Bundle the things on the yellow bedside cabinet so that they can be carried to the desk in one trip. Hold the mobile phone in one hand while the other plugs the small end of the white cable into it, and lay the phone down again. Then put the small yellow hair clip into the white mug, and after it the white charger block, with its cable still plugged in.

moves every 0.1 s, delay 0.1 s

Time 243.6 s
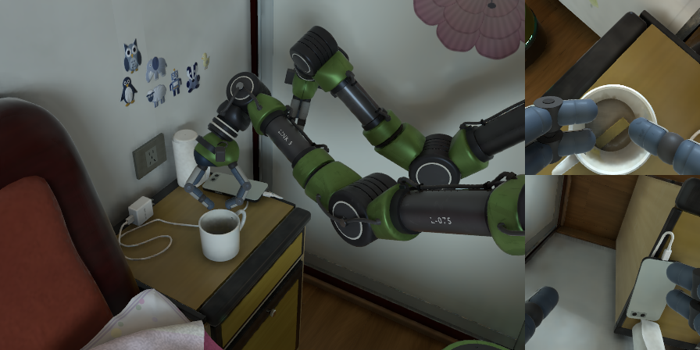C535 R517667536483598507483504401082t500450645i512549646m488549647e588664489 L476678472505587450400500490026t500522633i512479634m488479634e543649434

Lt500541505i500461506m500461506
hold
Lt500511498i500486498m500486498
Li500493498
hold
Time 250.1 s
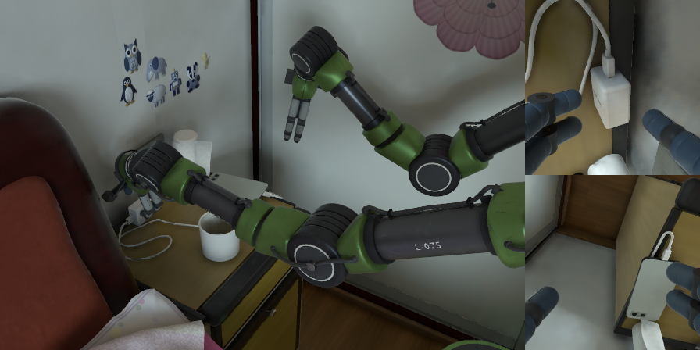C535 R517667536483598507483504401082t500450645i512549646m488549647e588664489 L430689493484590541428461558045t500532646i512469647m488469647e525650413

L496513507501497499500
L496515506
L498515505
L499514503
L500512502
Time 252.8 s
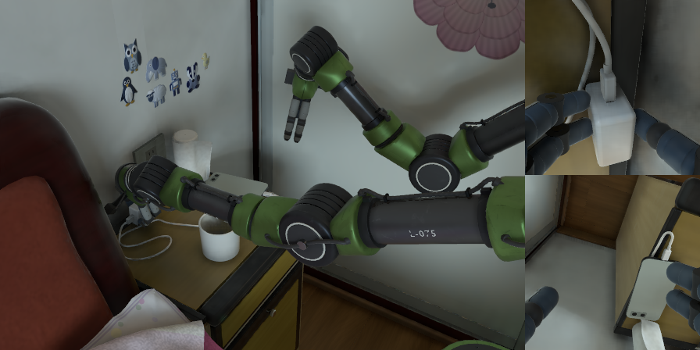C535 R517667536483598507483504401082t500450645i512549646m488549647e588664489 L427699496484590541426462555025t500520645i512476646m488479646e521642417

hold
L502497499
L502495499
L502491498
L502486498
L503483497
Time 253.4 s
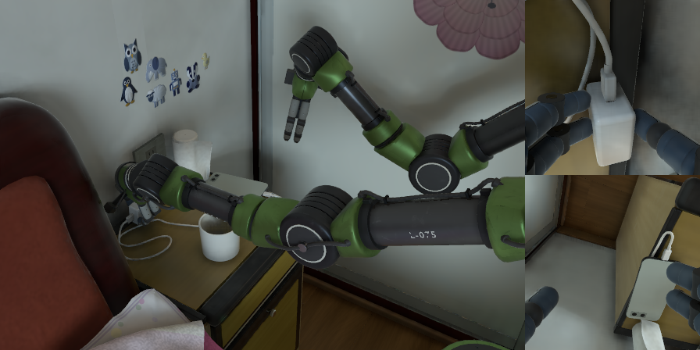C535 R517667536483598507483504401082t500450645i512549646m488549647e588664489 L427697496484590541426462555025t500520645i512476646m488479647e522643416

L504481496500501501500
L508480495498503504500
L513479493496506508500
L520480491492509513500
L526480489490512518500
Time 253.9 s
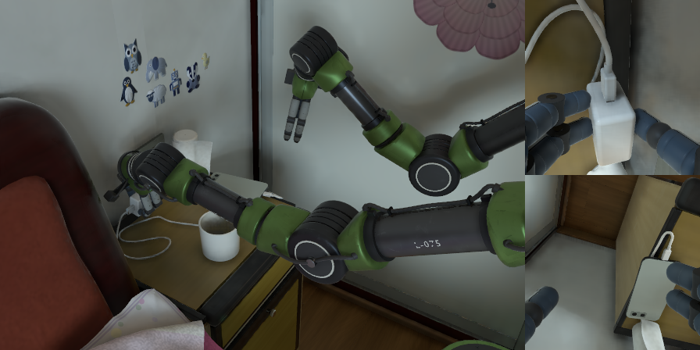C535 R517667536483598507483504401082t500450645i512549646m488549647e588664489 L430690494480590539431459559025t500520645i512476646m488479647e525649415

L531480488488514521500
L534481487487516523500
L535481486486516525500
L536481486485516525500
L536481486485516525500
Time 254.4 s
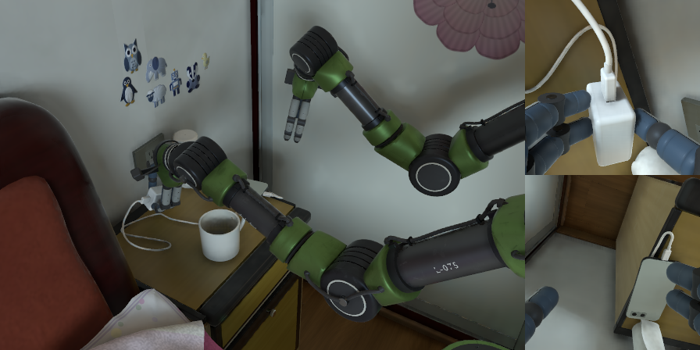C535 R517667536483598507483504401082t500450645i512549646m488549647e588664489 L443682489459586530460454579025t500520645i512476646m488479647e538665410

L536482486485515525500
L537483485485515526500
L537484484485515526500
L537484484485516525500t500490497i500513496m500511496
L537484484485515525500
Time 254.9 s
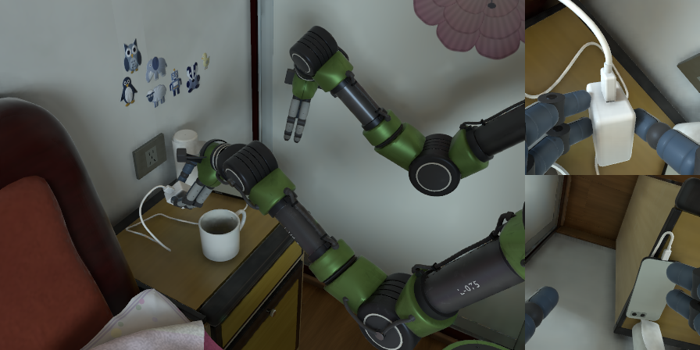C535 R517667536483598507483504401082t500450645i512549646m488549647e588664489 L457674482434571524496464593025t500520645i512476646m488479647e553677403

L537485484485515525500
L537487484485515525500
L534488484486513523500
L530490486488512520500
L523493490490509515500
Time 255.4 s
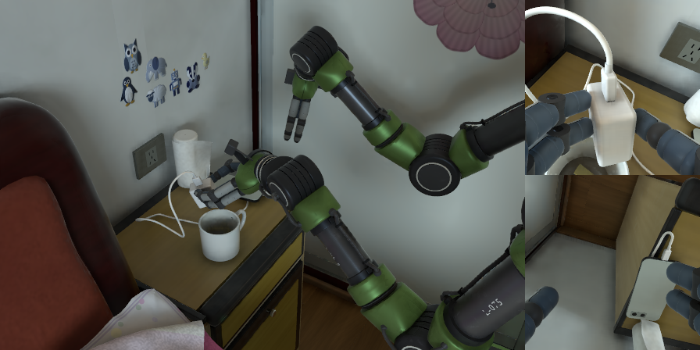C535 R517667536483598507483504401082t500450645i512549646m488549647e588664489 L472668475418550527525489596025t500520645i512476646m488480646e567685393

L516495493493506510500
L509497496
hold
hold
hold
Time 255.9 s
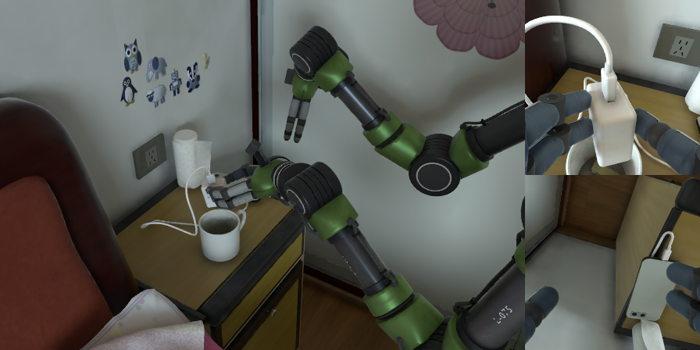C535 R517667536483598507483504401082t500450645i512549646m488549647e588664490 L477666473414542530532499595025t500520645i512476646m488480646e573687389

hold
hold
L500499500500500501500
L500500500
hold
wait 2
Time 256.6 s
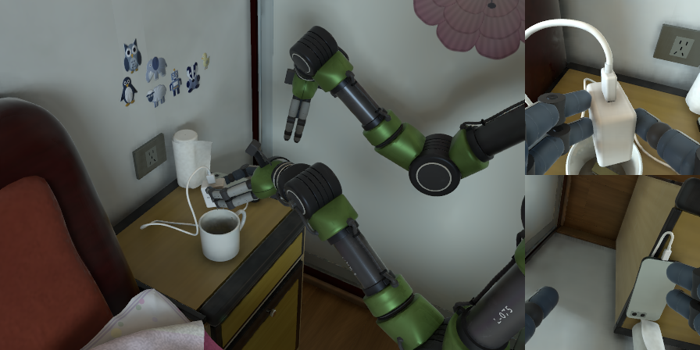C535 R517667536483598507483504401082t500450645i512549646m488549647e588664489 L477666473414541530532500595025t500520645i512476646m488480646e573688388

L501502499
L501505499
L501512499
L501517499500501500500
L501521500
L501523500
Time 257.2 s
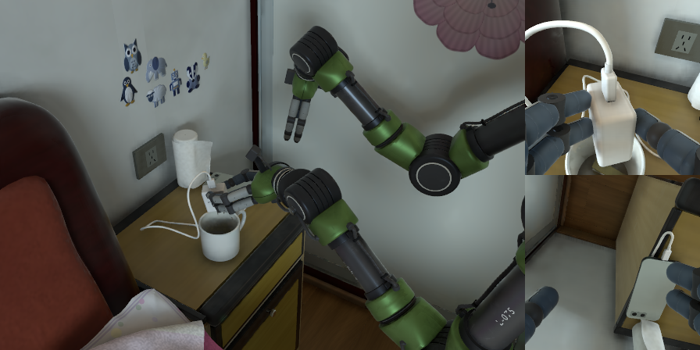C535 R517667536483598507483504401082t500450645i512549646m488549647e588664489 L477670473414542530533500595025t500520645i512476646m488480646e574688387

L501522500
L501520499
L501515499
L500513499
L500510500
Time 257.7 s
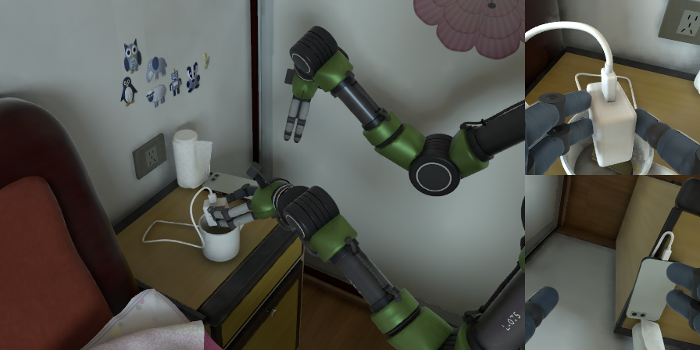C535 R517667536483598507483504401082t500450645i512549646m488549647e588664489 L477679473414542530533500594025t500520645i512476646m488480646e577689384

L500509500
L501507500
L501504500
hold
L501500499
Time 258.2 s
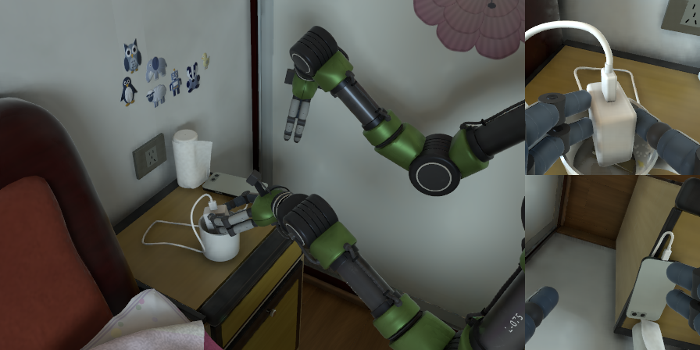C535 R517667536483598507483504401082t500450645i512549646m488549647e588664490 L477683473414542530533500594025t500520645i512476646m488480646e578689383

hold
hold
Lt500490497i500514495
hold
Lt500495499i500507498m500505498
Lt500499500i500499500m500499500
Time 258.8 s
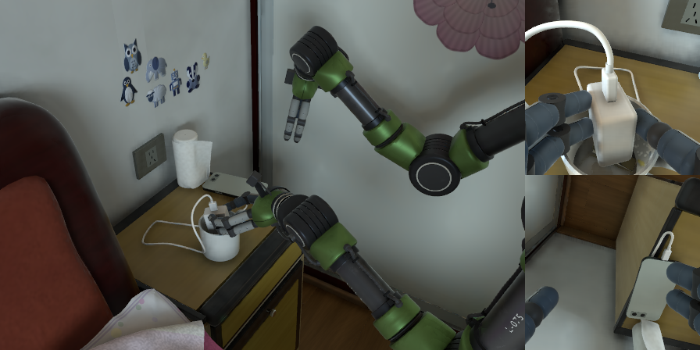C535 R517667536483598507483504401082t500450645i512549646m488549647e588664489 L477683473414542530533500594025t500521645i512477646m488480646e578689383

Lt500501499i500498500m500498500
Lt500502499i500497500m500497500
Lt500503500i500497500m500497500
Lt500506500i500496500m500495500
Li500499500
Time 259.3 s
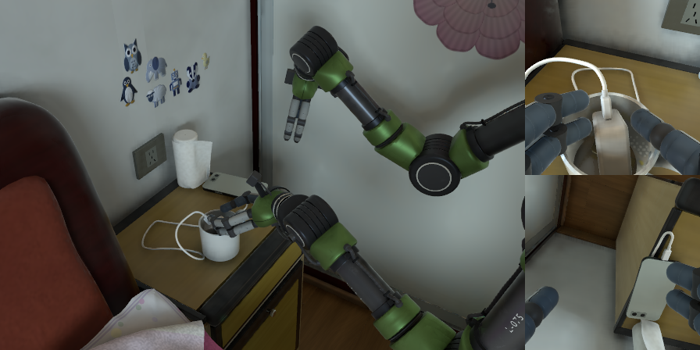C535 R517667536483598507483504401082t500450645i512549646m488549647e588664489 L477683473414542530533500594031t500523645i512474646m488477646e578689383

Lt500504500
Lm500498500
hold
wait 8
L501499500499500499500
L502498500499500497500
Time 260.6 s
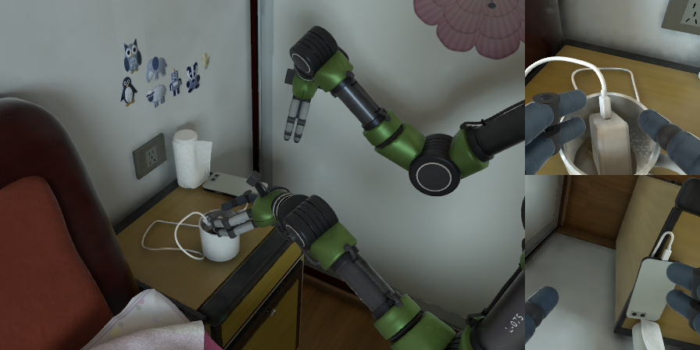C535 R517667536483598507483504401082t500450645i512549646m488549647e588664490 L477683473414542530533500594039t500528645i512472646m488472647e578689383

L503497499498500493500
L504495499496500489500
L505494498495500486500
L506494497494500483500
L508494496494500482500
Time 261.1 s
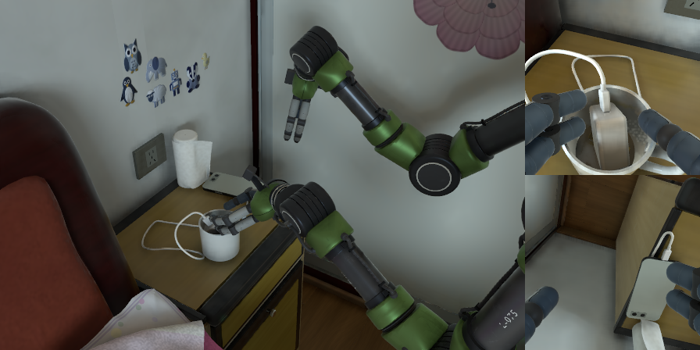C535 R517667536483598507483504401082t500450645i512549646m488549647e588664490 L479682473421554528533500594039t500528645i512472646m488472647e575688386

L511494496493500480500
L514495495492500479500
L516496495492500479500
L519497493493500481500
L522498492494499483500
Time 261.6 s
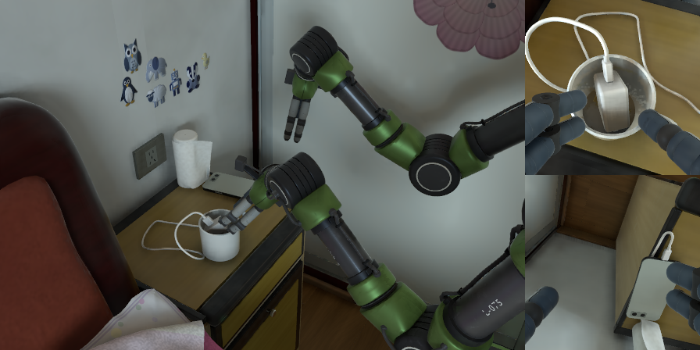C535 R517667536483598507483504401082t500450645i512549646m488549647e588664489 L484681471440577521534500594039t500528645i512472646m488472647e567685393

L525498491496499488500
L527498491498500493500
L525499491
L520499493
L514500495499500499500
